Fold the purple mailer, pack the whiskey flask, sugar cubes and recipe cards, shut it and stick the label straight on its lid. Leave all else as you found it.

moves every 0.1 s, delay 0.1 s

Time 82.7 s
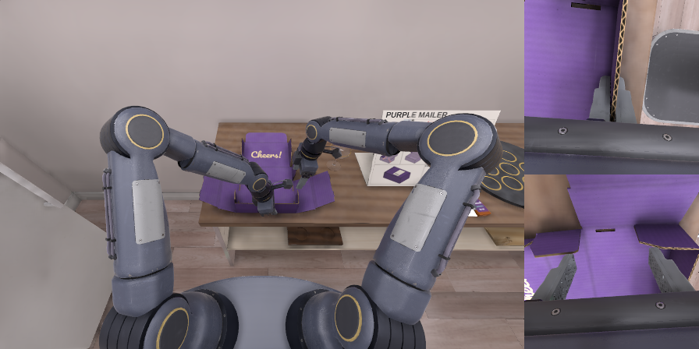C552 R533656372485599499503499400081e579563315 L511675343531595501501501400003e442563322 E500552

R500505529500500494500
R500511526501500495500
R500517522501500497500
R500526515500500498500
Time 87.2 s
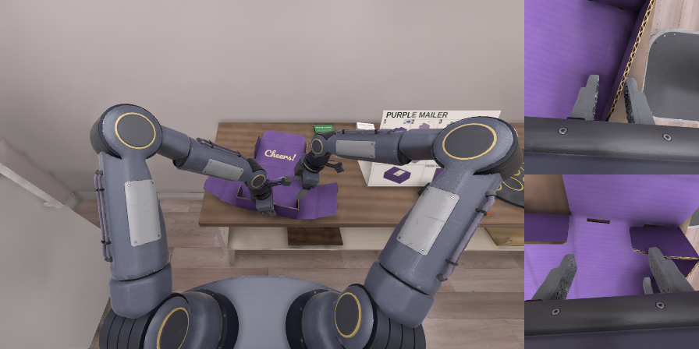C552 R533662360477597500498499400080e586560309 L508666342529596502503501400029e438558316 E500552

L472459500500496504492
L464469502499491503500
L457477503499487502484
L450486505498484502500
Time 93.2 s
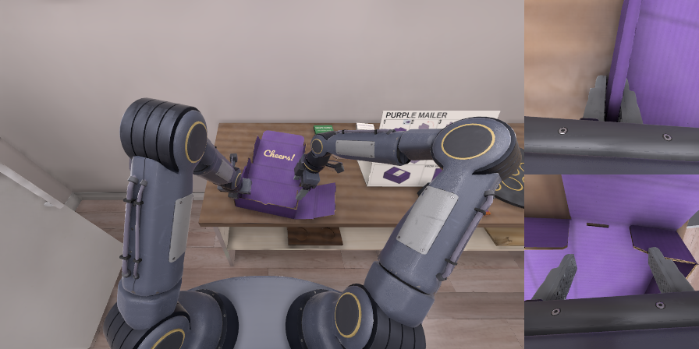C552 R533662361476597500498499400080e586561310 L478673365507592538599497487011e465550308 E500552

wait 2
L496516501
L496518501
L496518501
hold
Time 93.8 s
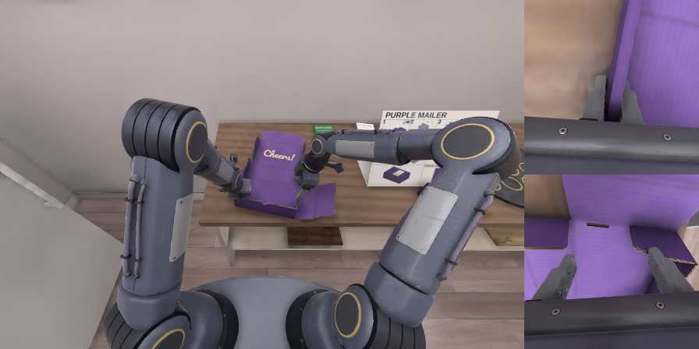C552 R533662361477597500498499400080e586561310 L478674365508592538599497487012e465551309 E500552

hold
hold
L497511501499498503510
L498506501499501502519
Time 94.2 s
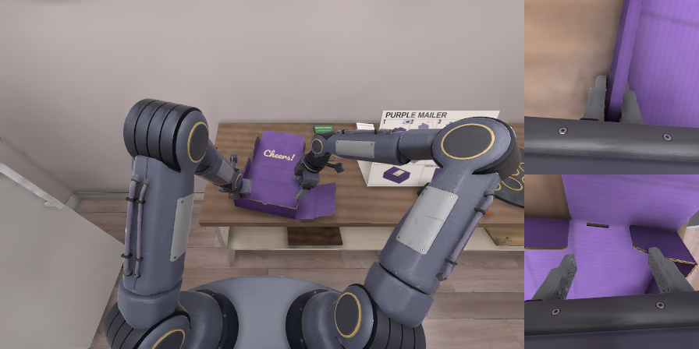C552 R533662361477597500498499400081e586561310 L478674365508592538599497487011e465551309 E500552

L500502502499503502500
L502497503499504501530
L507495505499504501500
L510495505499505500524
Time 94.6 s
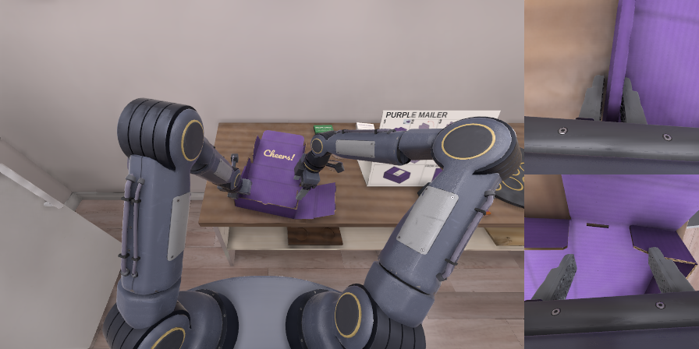C552 R533662360477597499498498400081e586561309 L479673366510592537598498480031e463550308 E500552

L511496503499503497500
L507495503499501492508
L505492501498500487500
L502488500498500483508
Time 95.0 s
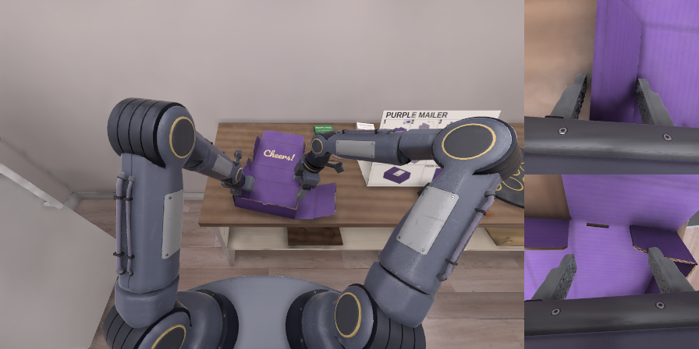C552 R533661360476597499498498400081e586561309 L483672367517592535597491477057e453551310 E500552

L501483500499499480500
L500480499500499480500
L498485500501499487500
hold
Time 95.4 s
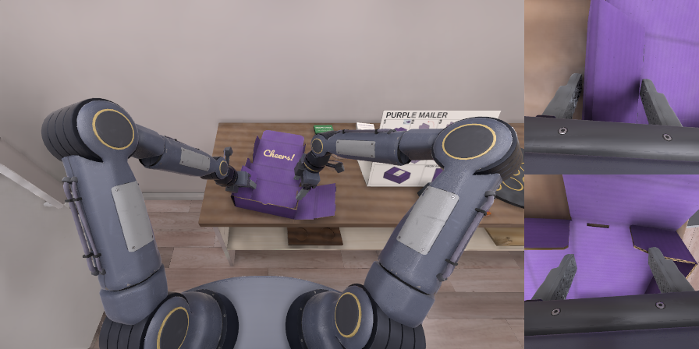C552 R533661360476597499498498400081e586561309 L484666367540585533591466478067e428554310 E500552

L499497501
hold
L498497501500500498506
L493490502501499494500
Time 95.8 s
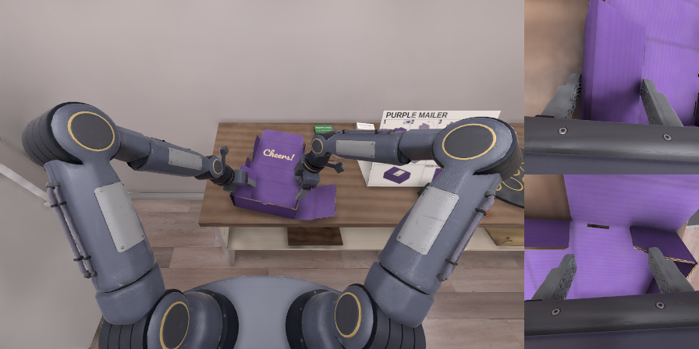C552 R533662360476597499498498400081e586561309 L484665367541585533591465478067e427555310 E500552

L487482503501498491511
L480476504501498493500
L481476503499501498500
L484476500496503505500e498487483
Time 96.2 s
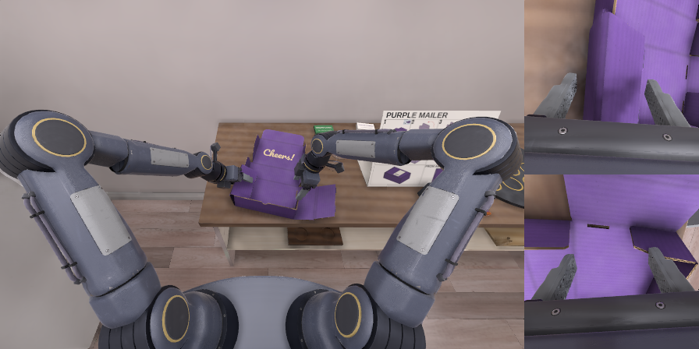C552 R533662360476597499498498400081e586561309 L479658368548581534588457479078e415555304 E500552

L487476496494505510495
L493479493496507512500
L498485492499510510488
L500488492500511508500
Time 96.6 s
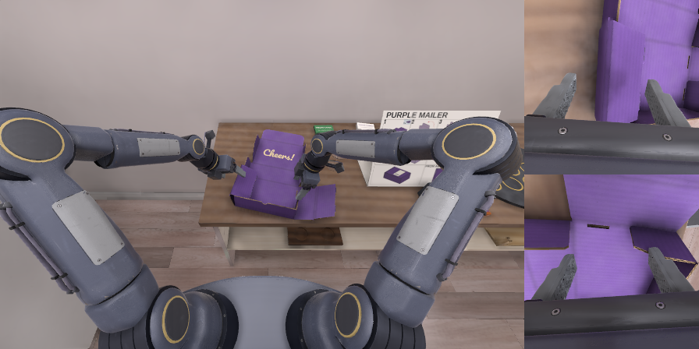C552 R533661360476597499498498400081e586561309 L474649367540588526591467474067e419548299 E500552

L500488493500512508494
L502489492500513508500
L504490491500514507496
L506493490501515506500
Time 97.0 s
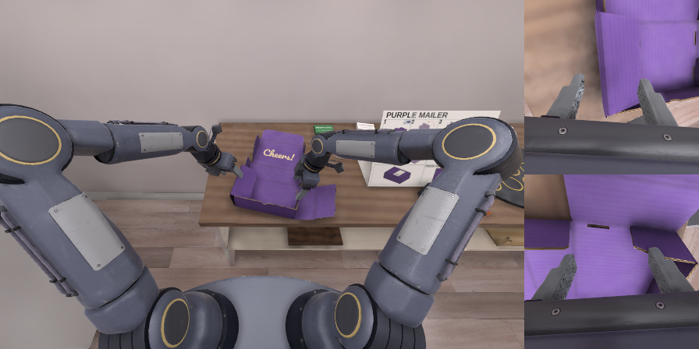C552 R533661360476597499498498400081e586561309 L474645364533592519588477458056e422546297 E500552

L509496489502517506496
L511499488503518506500
L512500488502519505496
L513501487502520504500
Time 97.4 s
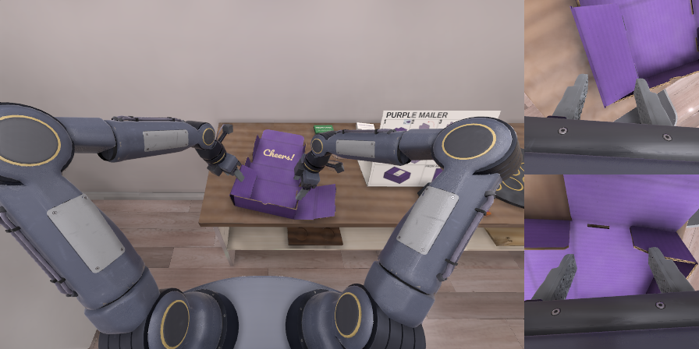C552 R533661360476597499498498400081e586561309 L478643359530594515577486437048e423545297 E500552

L513501488503520504495
L513501487503519504500
L512500487502519504496
L512500487502519503500
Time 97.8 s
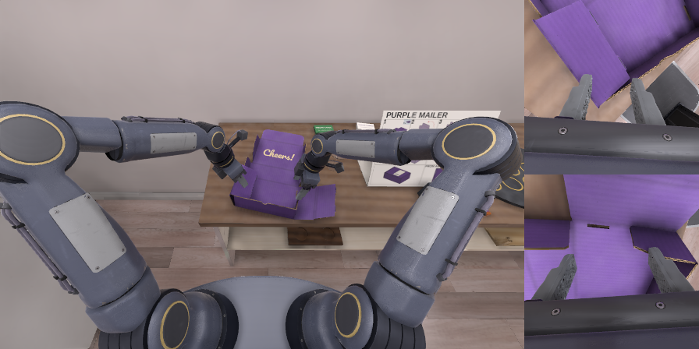C552 R533661360476597499498498400081e586561309 L483644354527596510556492418039e424546298 E500552

L512501488502519503496
L512501488502519503500
L513501488502519503496
L514503488502519502500
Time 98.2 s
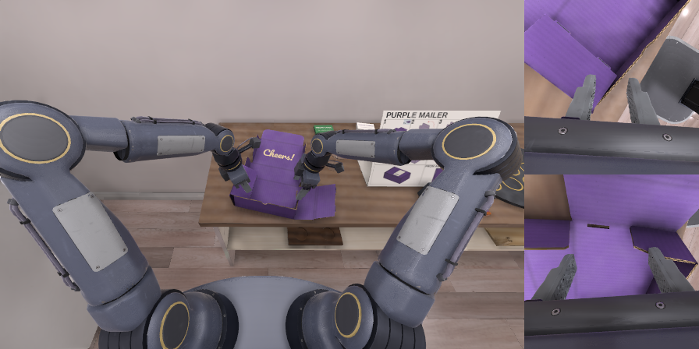C552 R533661360476597499498498400081e586561309 L488644350525597505532497405031e426547300 E500552

L515505489501518501500
L516508491501518500500
L517510492501518500500
L518513492501517499500
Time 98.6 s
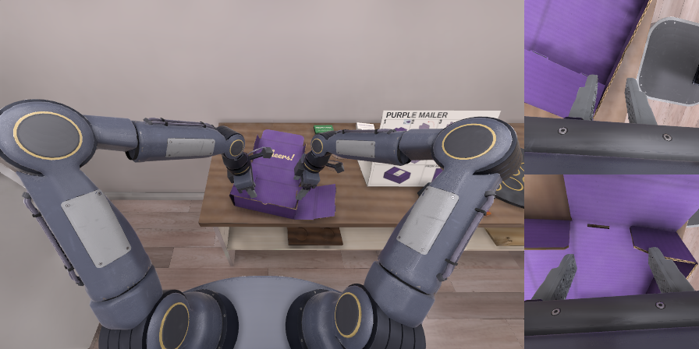C552 R533661360476597499498498400081e586561309 L494647346525597500506499400031e428550305 E500552

L520515493501517498500
L520516494501516498500
L518515495501515498500
L512509496500510499500
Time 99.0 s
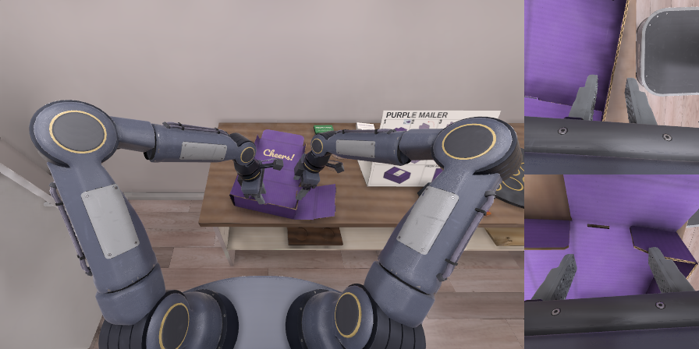C552 R533661360476597499498498400081e586561309 L502653343526596495482500402031e431555312 E500552

L505503498
hold
hold
L505521499501500507495
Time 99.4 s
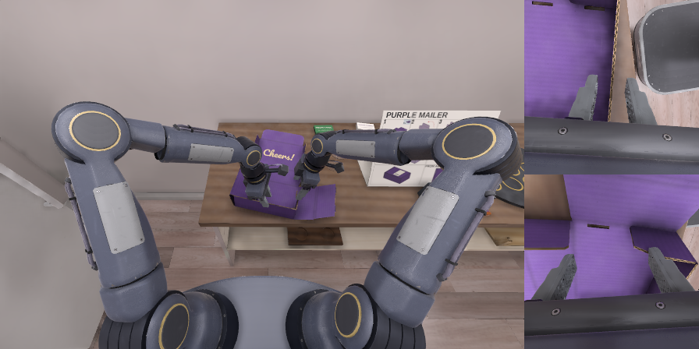C552 R533661360476597499498498400081e586561309 L504655343526596494476500403031e432556314 E500552

L509540498502500514489
L509540497502501513500
L503527498502500507483
L499520499501500504500
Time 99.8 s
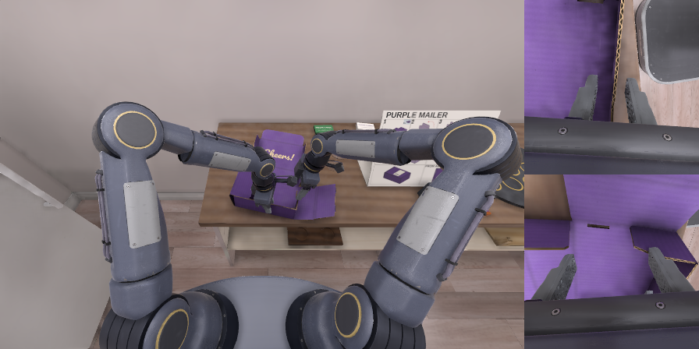C552 R532661360476597499498498400081e586561309 L507668342512599495475498403027e445560320 E500552

L499518499501500503500
L500512499
hold
hold
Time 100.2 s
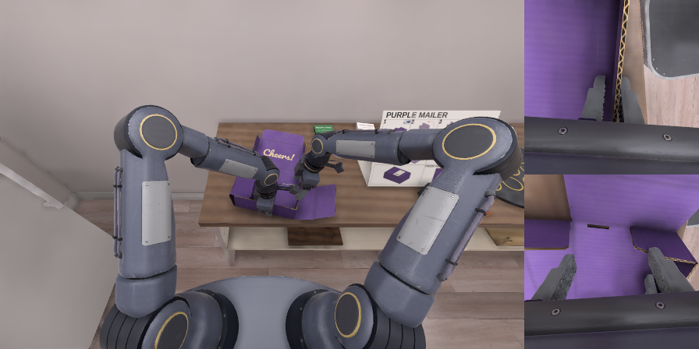C552 R532661360476597499498498400081e586561309 L507674342509600496476499403014e449563321 E500552

L500499499500500500486
hold
hold
hold
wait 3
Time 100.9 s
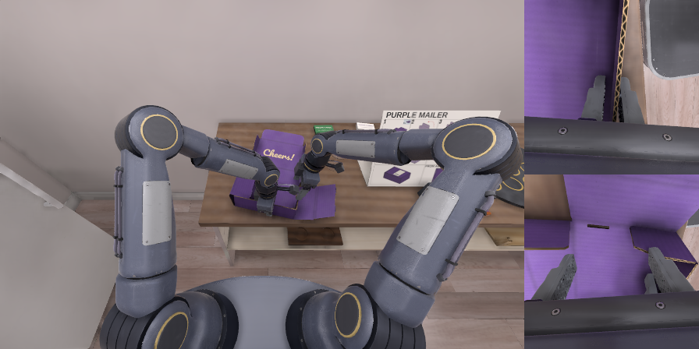C552 R533661360476597499498498400081e586561309 L507674342509600496476499403009e449563321 E500552

hold
R501506499
R501499499
R501492499 L500499501502500500500
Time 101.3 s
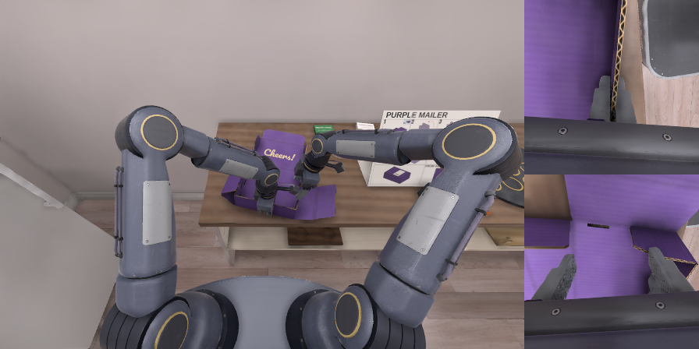C552 R533661360476597499498498400081e586560308 L507674342508600495475497403003e449563321 E500552

R502486500504500498500 L499499500504499500500
R503483502504500497500 L499500498505499499500
R504483503504501497500 L498500497
R504486503503501497500 L499500498501499500500
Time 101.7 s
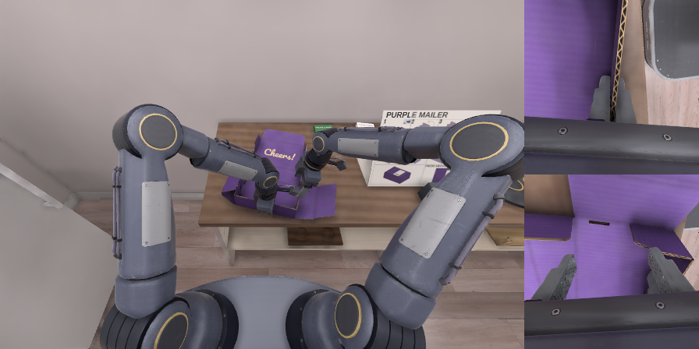C552 R534656360479598503498502400081e585556305 L507674342511599501476504403003e449560319 E500552

R502491502 L499500499500496501500
R501495502501500498500 L499501500500493501500
R498498510500500498500 L499500501499492501500
R495499520499500497500 L498500501499492501500
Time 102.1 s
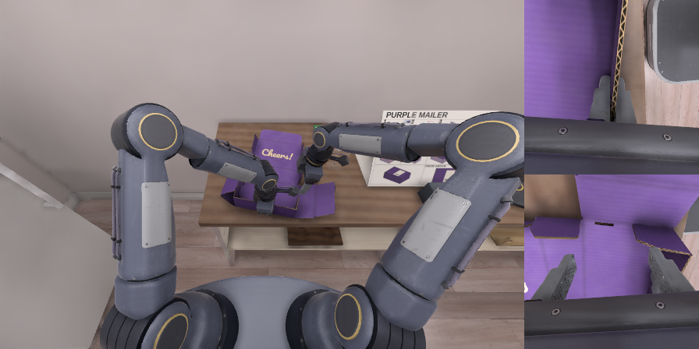C552 R535653362482598505497505400081e583555304 L507674342510599502482504402003e450560319 E500552

R494499526498499496500e489515522 L498500501499492501500
R494499527498499495500e488516522 L498500501499491501500
R494499526499500496500 L499500501499491501500
R493499526499500496500 L499501500499492501500
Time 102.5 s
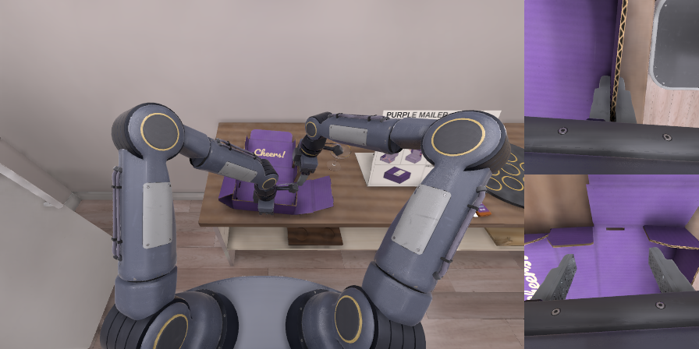C552 R533652372488599502498502400081e578561313 L506674343510599502494503400003e451559318 E500552

R494498526499500496500 L499504499
R494498524499500496500 L499506499498498501500
R497499515 L499508499
L499510499498500502500
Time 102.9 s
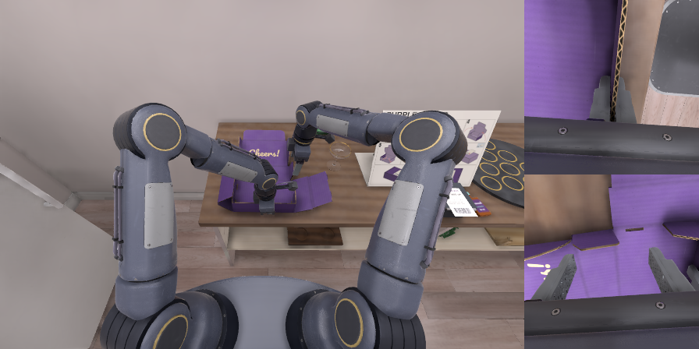C552 R530652383493600500498500400081e572566320 L507675343511599502499502400003e452560319 E500552

R500500500 L499510499
hold
hold
hold
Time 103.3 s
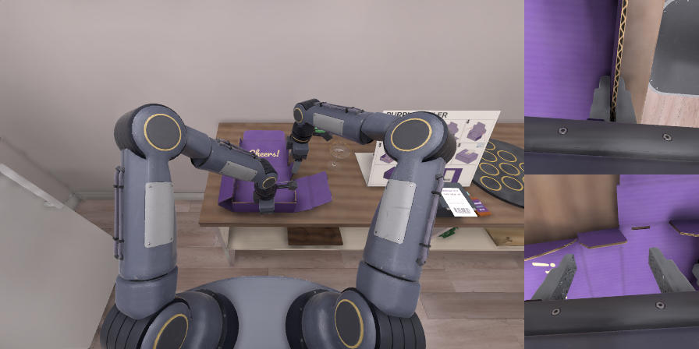C552 R530652384493600501498500400081e572566320 L507675343511599501499501400003e451560320 E500552

R501511505 L499511499
R502521510500499502500
R502525509 L499512499
R501521504500500502500 L499513499
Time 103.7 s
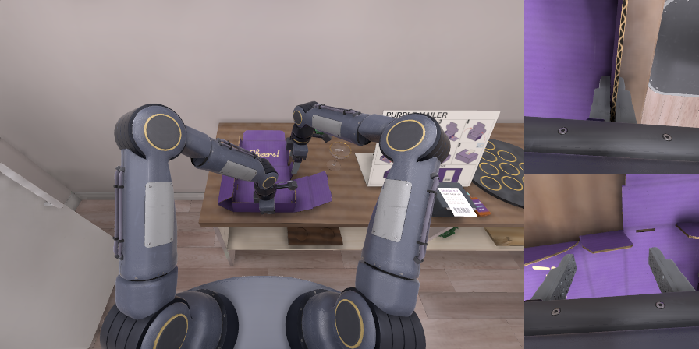C552 R531658386491600500499500400081e572571324 L507675343511599501499501400003e452560320 E500552

R499519501
R500518499500500501500e505511505
R500512497500500503500
R500505493500500504500
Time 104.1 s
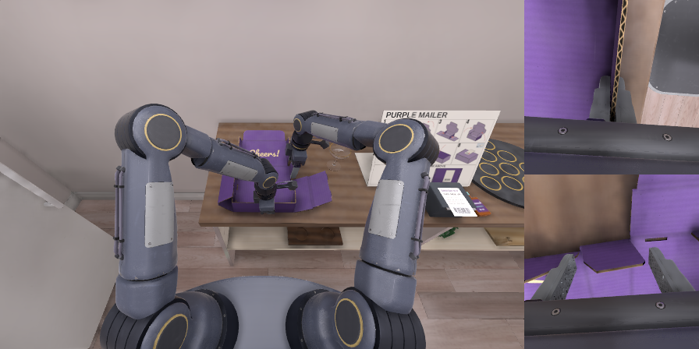C552 R531666387490599500499500400081e573575326 L507675343510599501499501400003e452560320 E500552

R500500491500500505500 L500513500499499501500
R500497490500499505500 L500513501499498501500
R501494489500500506500
R500490486500500508500
